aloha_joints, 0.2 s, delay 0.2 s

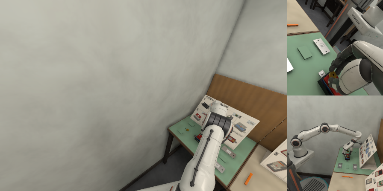R joints 49 64 52 -52 130 126, 410 -468 64, -4 2 -100, -75 66 5, 15, tips 21 48 176, 33 84 179, 9 85 178, -14 60 80, -31 59 73. Torso joints 556. Base. Camera 29 139 840, 82 -14 -56, -17 -99 0
[0.856, 1.118, 0.904, -0.914, 2.265, 2.204, 0.11, 0.021, 0.048, 0.176, 0.033, 0.084, 0.179, 0.009, 0.085, 0.178, -0.014, 0.060, 0.080, -0.031, 0.059, 0.073, 0.556, 0.000, 0.000, 0.000]

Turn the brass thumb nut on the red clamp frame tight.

[0.997, 1.125, 0.889, -0.520, 2.208, 2.742, 0.00, 0.022, 0.052, 0.175, 0.033, 0.083, 0.178, 0.009, 0.083, 0.177, -0.014, 0.060, 0.079, -0.030, 0.059, 0.073, 0.556, 0.000, 0.000, 0.000]
